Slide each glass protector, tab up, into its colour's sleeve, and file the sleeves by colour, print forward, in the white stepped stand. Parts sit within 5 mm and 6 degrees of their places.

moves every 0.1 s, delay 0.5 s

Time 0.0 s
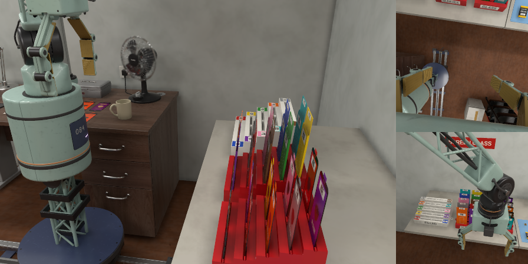C524 R425553439500600500483500401176e378393518

hold
B505500500
B517500500
B533500500
B545500500
B549501500
B544501500
B533500500
B517500500
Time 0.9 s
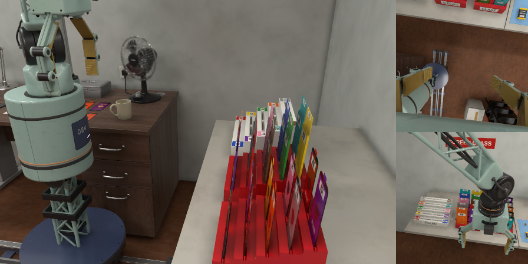C524 R431553439501600500483500401176e384393517

hold
hold
hold
hold
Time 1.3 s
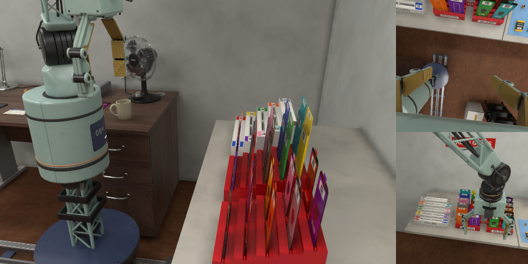C524 R449553435500600500483500401176e402393514

hold
R506501497500508500460
R513501494500516500460
R523502490500519501460
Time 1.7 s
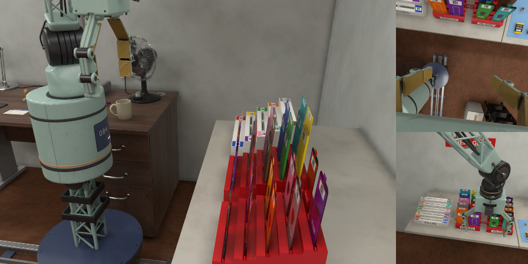C524 R450553436500600500483500401176e403393514

R531503487499519501460
R537504484499519501460
R539504482499519500460
R540504482499520499460
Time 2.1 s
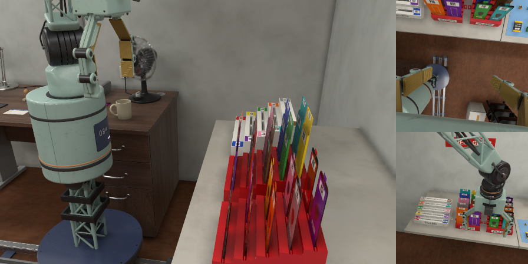C524 R452553434500600500472500404169e404394513

R541504482499520499460
R541504482499519499460
R541504482499519499460
R540504482499519499460
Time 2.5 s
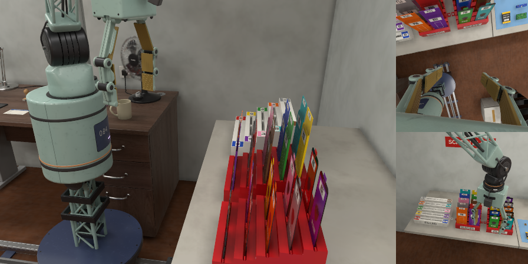C524 R468554427497600500444498417104e414398505

R540504482499519499464
R540504482499519499500
R540506482499519499500
R540508482498519499500
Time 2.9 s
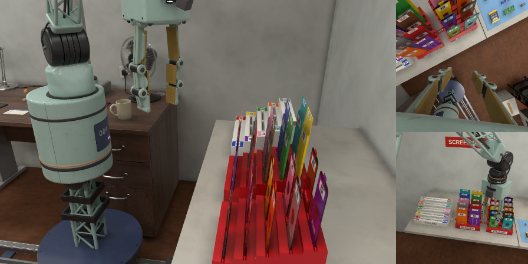C524 R485556420496600500422497437046e425405497

R539511483498519499500
R537516483498519499500
R534522485499519499500
R528530487499520498500
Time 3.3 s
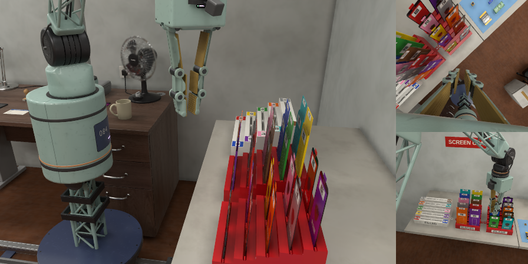C524 R502558413495600501408496461018e437413489

R521536490498520498500
R512539493498519499500
R506540497498518499500
R500536499499511499500
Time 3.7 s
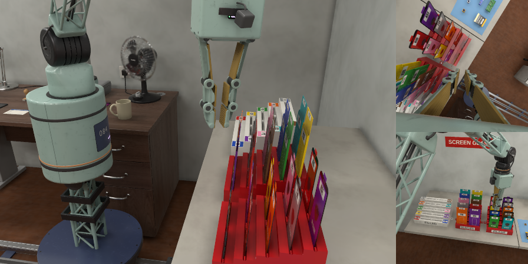C524 R515564407494600501401495485018e449423481

R498529501499504499500
R499521500
R499514500
R499506501
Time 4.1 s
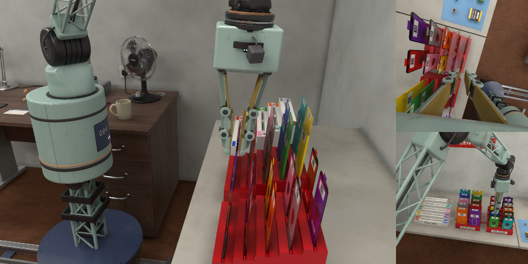C524 R522579404494600501401494513018e457432475

R499502500
hold
hold
R500500500500500500482
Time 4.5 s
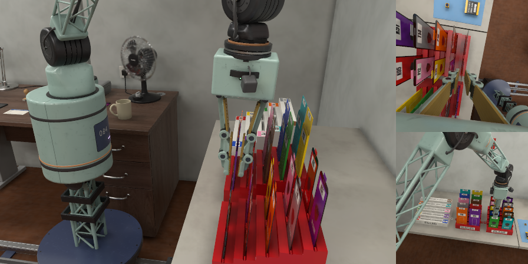C524 R521589404495600501402495517018e459436472

hold
hold
hold
hold
hold
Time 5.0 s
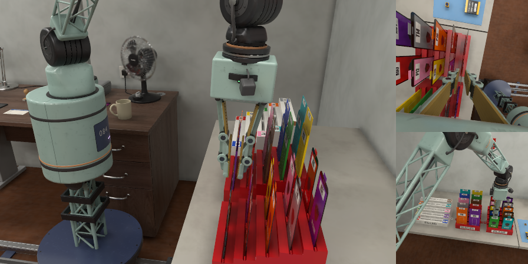C524 R521589404495600501401495516018e459435472

R500499500
R501490500
R501478500
R502460500
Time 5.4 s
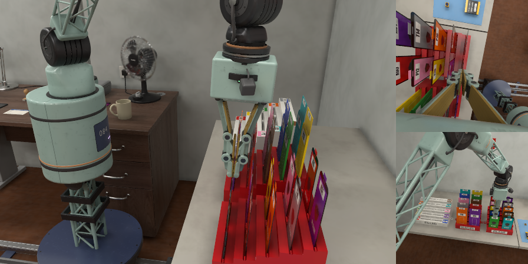C524 R521589404495600501401495516000e459435472

R502449500
R503442501
R506442502
R510443506501500500500
R516444511
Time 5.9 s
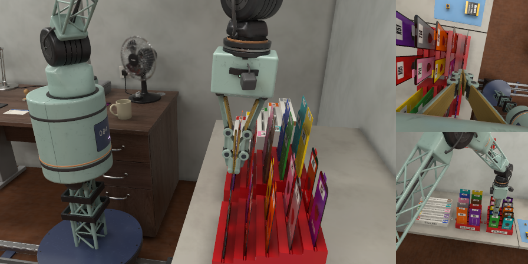C524 R521583404495600501401495516000e457432475

R522448517
R527453521
R531458526
R534461528
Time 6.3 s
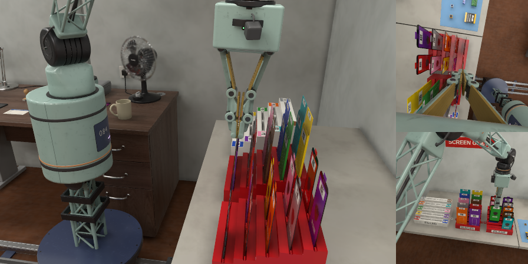C524 R524557405496600500401496516000e451424482

R537464531
R539468532
R539474532
R537481531
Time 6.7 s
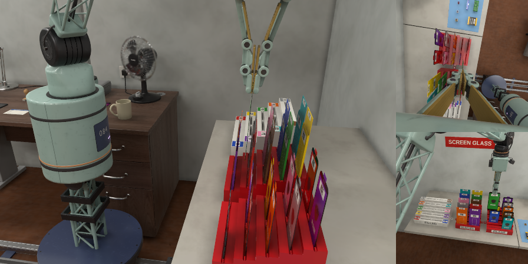C524 R534536413496600500401496516000e453421489

R531495527
R523511521
R513528512
R506536506
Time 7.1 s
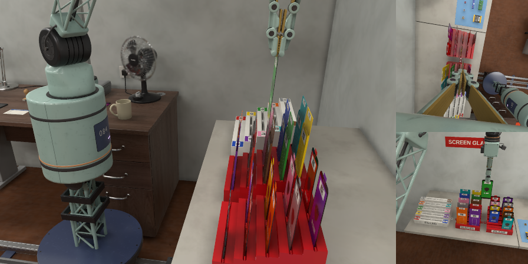C524 R549522426495600500401495516000e459421496

R501533502
R500523501
R499511500
hold
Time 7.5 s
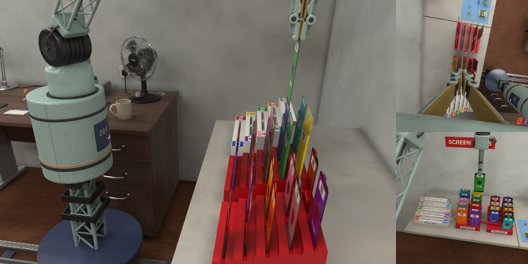C524 R559525435495600500401495516000e466424499

hold
hold
R503508499
R505515499
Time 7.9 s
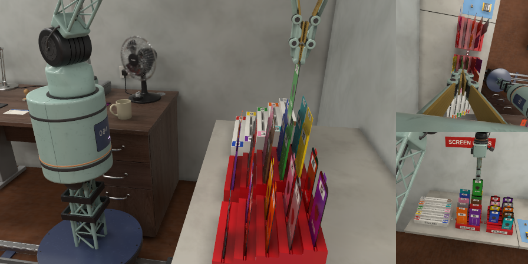C524 R559536435496600501401496516000e467425498

R505522499
R501523500
R499531500
R499540500500500500500
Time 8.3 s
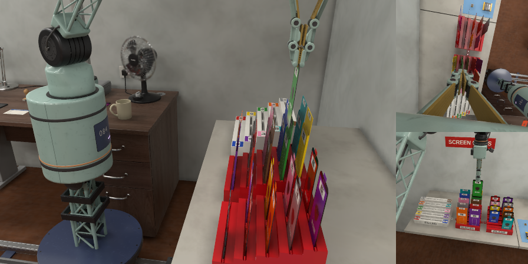C524 R559536435496600501401496516000e467426498

R501544500500500501500
R502542500
R501533500
R502525500499500499509
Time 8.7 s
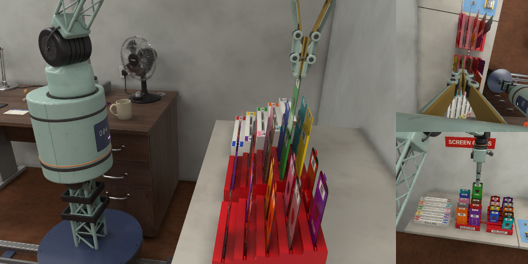C524 R560547435495600501401495516000e470429496

R502513500
hold
R501500500
hold
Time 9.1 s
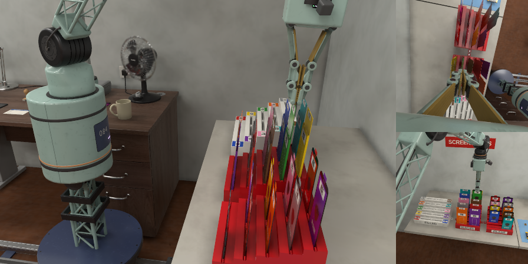C524 R560563435493600501402493516000e475434493

hold
hold
hold
R501510500
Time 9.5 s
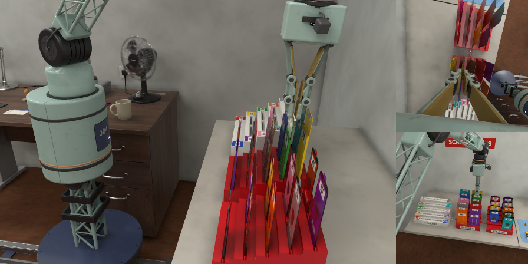C524 R560567435494600501402494516005e475435493

R500521500
R500525500
R500519500500500499494
R499509500
R498503500
hold
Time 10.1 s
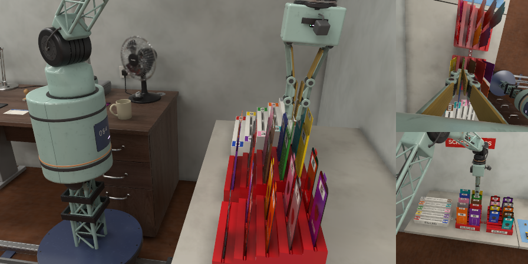C524 R560572435494600501402493516006e476436493

R501500500
hold
hold
hold
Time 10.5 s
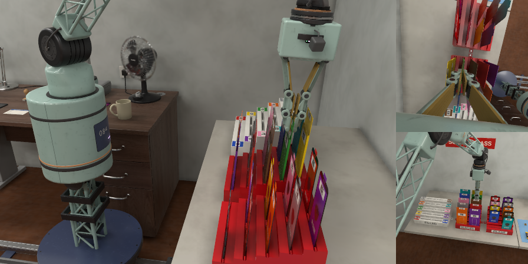C524 R559576435494600501402494516001e477437492

hold
R501489500
R502477500
R502459500
R503449499
R503442499
R503440500
R504441500
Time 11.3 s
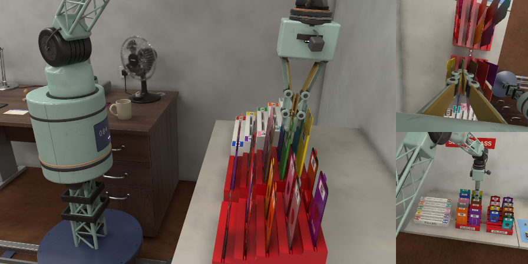C524 R560572435494600501401494516001e476435493

R504441500500500500500
R503442502
R503444507500500499500
R503454519
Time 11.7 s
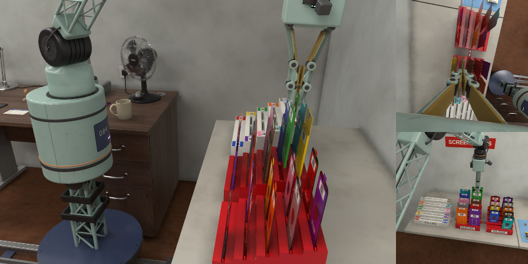C524 R561552435495600500401495516001e471429496

R502467532
R502483545500500500500
R502496554
R501507558501500499500
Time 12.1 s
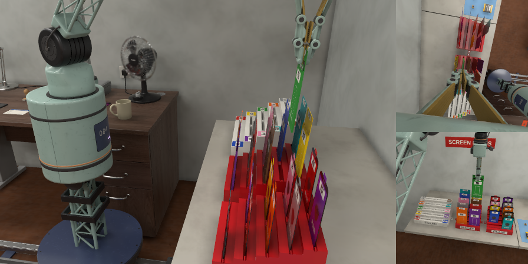C524 R562525436496600500401496516001e467425499

R501514557501500499500
R499517556501500499500
R500518557501500499500
R500519557
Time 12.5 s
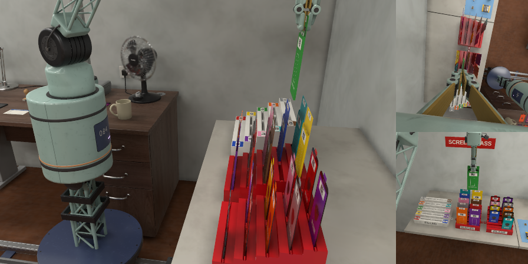C524 R563516450497600500401497516001e463418510

R500519556501500499500
R500519555
R499519556502500499500
R500521555502500499500
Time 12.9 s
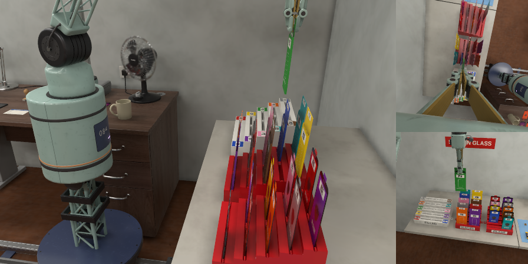C524 R563523477499600499401499516001e458411523

R500523554
R501526553
R500529552
R500534548
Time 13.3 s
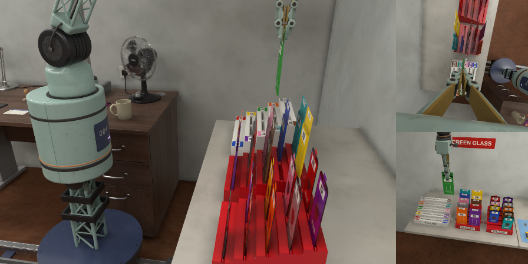C524 R563531500500600498401500517001e456408533

R500538544
R500541533
R500539524
R501532513
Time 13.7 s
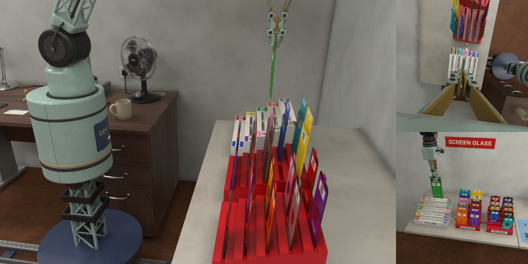C524 R563540520501600498401501517001e457407543

R500523505
R500511500
R499503500501500499500
hold
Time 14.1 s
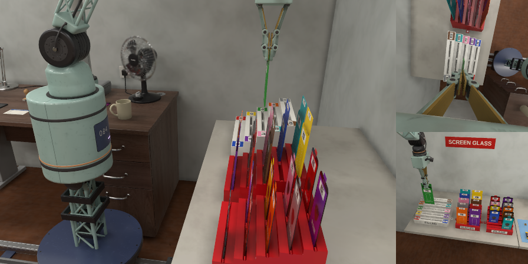C524 R563558537500600498401500516001e464410548

hold
hold
R501507499
R501515499
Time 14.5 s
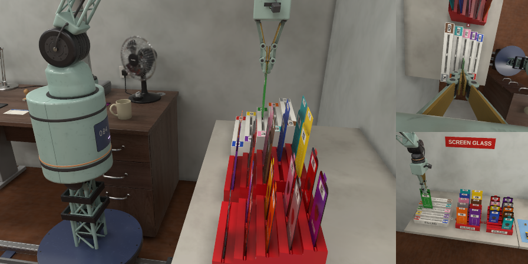C524 R563565539501600500401501516001e466412548

R501523500
R501524500
R501519500
R500511500500500500510
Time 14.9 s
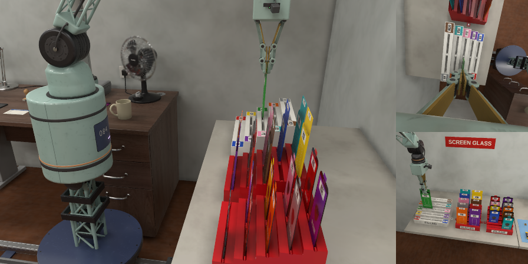C524 R563565539501600500401501516001e466412548

R499504500500500500509
hold
hold
hold
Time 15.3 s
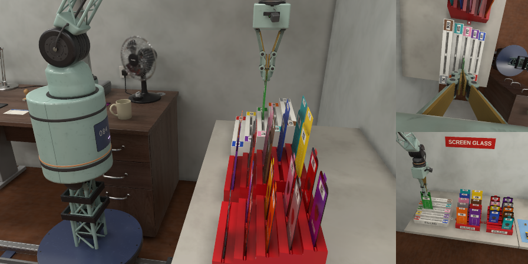C524 R564574538501600500401501516001e471416548

hold
R500489500
R500477500500500500508
R499462499
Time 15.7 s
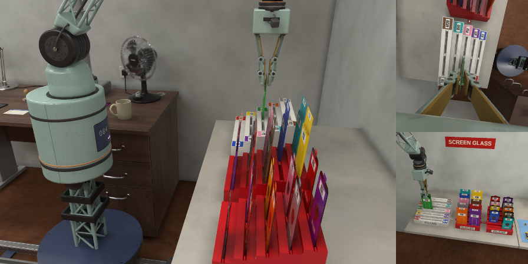C524 R563575538501600500401501516010e472416547

R499456496
R496460486
R492472473
R489488458
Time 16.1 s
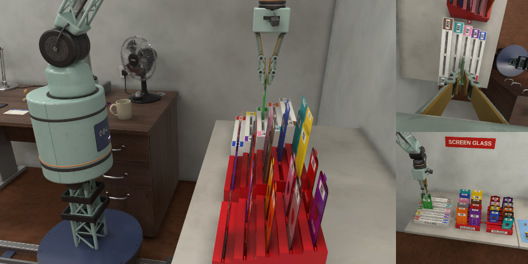C524 R563571538501600500401501516010e470414548

R486498448
R484505443
R483507443
R483507443499500501500
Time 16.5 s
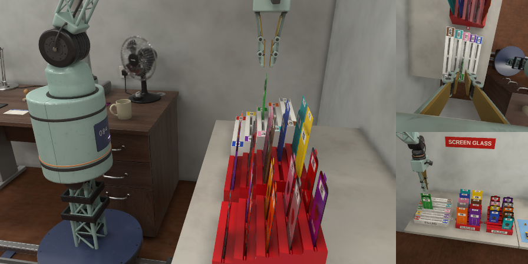C524 R561556533501600500401501516018e461409546

R483507442499500502500
R483507442
R483508442
R483507443498500501500
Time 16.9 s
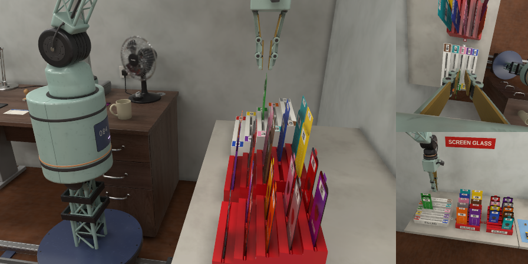C524 R555556511501600501401501516018e458408535

R484507442
R484507442498500502500
R483507442
R484508442
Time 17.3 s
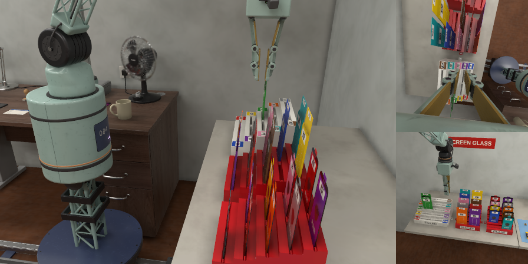C524 R547559484500600502401499516018e457410523

R483508443498500501500
R484507443
R484508442498500501500
R484507442498500501500
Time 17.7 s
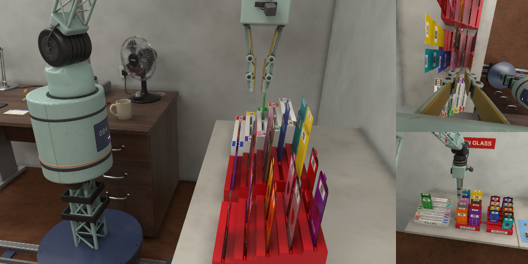C524 R542562463498600502401498516018e457414511

R483508442
R484508442498500501500
R484507442498500501500
R484508442
